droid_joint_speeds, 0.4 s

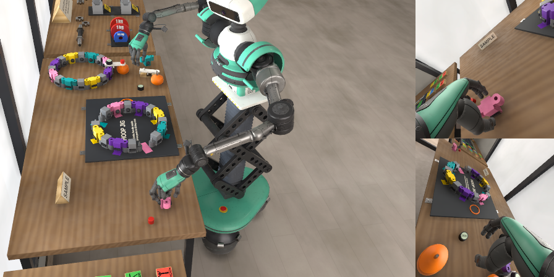R joints 99 117 -99 124 107 -52 -38, 345 -408 135, 3 -1 -100, 80 60 2, 44, tips 15 17 124, 23 76 125, 6 76 125, -10 40 66, -22 39 59. L joints 73 75 -80 82 93 -39 -11, 558 446 53, 0 0 -100, -97 25 0, 52, tips 15 -13 124, 24 -80 125, 7 -80 125, -10 -40 66, -21 -39 60. Torso joints 249. Base. Camera 1001 1449 1187, -40 -68 -62, -89 45 8

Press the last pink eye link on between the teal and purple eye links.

[0.00, 0.00, 0.00, 0.00, 0.00, 0.00, 0.00, 0.54, 0.000, 0.000, 0.000, 0.000, 0.000, 0.000, 0.000, 0.000, 0.000, 0.000, 0.000, 0.000, 0.000, 0.000, 0.000, -0.01, 0.01, -0.01, 0.03, -0.07, 0.02, 0.07, 0.50, 0.001, -0.008, 0.000, 0.000, 0.008, 0.000, 0.000, 0.008, 0.000, 0.000, 0.000, 0.000, 0.000, 0.000, 0.000, 0.000, 0.000, 0.000, 0.000]
